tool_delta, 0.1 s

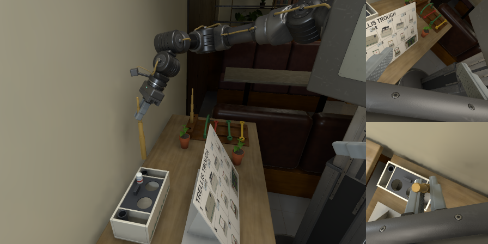R -161 347 671, -51 83 -23, -42 0 91, 11. L 306 178 281, -11 54 83, 92 -25 29, 110. Camera 695, 0 49 87, 100 0 0

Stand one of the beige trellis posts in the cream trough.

R533440518510500485489 L500500500500500500500
